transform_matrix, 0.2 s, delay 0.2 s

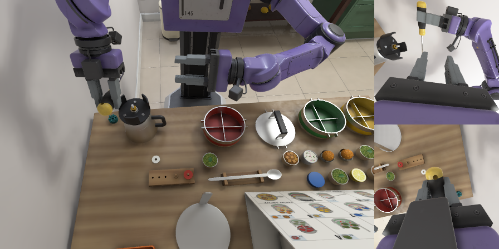R 609 -248 273, 42 1 -91, 2 -100 0, 33. L 526 -76 306, -2 -100 0, -39 1 92, 40. Base. Camera 896 -50 674, -50 -1 -87, -3 100 1
right matrix: 0.908 0.019 0.418 0.609 0.018 -1.000 0.007 -0.248 0.418 0.001 -0.909 0.273; gripper: 0.033
left matrix: 0.919 -0.394 -0.020 0.526 -0.018 0.007 -1.000 -0.076 0.394 0.919 -0.001 0.306; gripper: 0.040
base: 0.000 0.000 0.000

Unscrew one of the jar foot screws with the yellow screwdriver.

right matrix: 0.867 -0.014 0.498 0.605 -0.013 -1.000 -0.005 -0.182 0.498 -0.002 -0.867 0.339; gripper: 0.023
left matrix: 0.919 -0.393 -0.018 0.525 -0.017 0.006 -1.000 -0.108 0.393 0.919 -0.002 0.306
